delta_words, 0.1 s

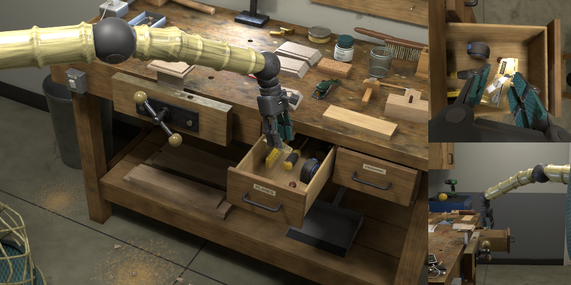R 211 1128 1555, 23 94 -24, -71 0 -70, 45. Camera 2025, 1 59 80, 100 -1 0

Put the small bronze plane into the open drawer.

R left 1 down 20 away 1 close 10
